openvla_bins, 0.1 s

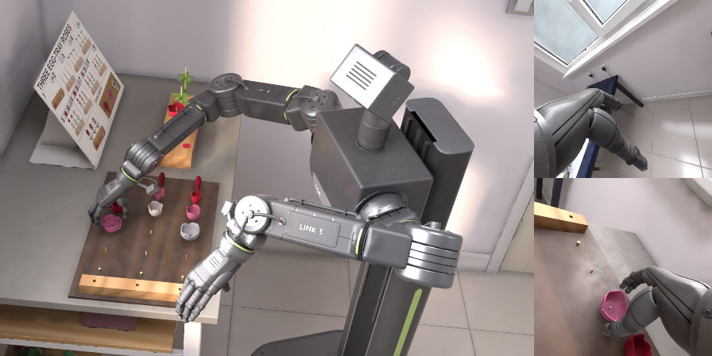R -401 106 1908, -10 76 65, -91 20 -37, 60, tips 12 3 105, 20 76 106, 5 75 105, -8 33 55, -18 33 50. L -115 219 1345, -10 75 65, 80 -33 50, 81, tips 13 10 103, 18 -89 104, 3 -90 105, -11 -90 102, -24 -88 86. Base. Camera 1402, 10 -75 -65

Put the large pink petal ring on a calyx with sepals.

128 128 128 128 128 128 191 128 128 128 128 128 128 128 128 128 128 128 128 128 128 128 128 128 128 128 128 128 255 128 128 128 128 128 128 128 128 128 128 128 128 128 128 128 128 128 128
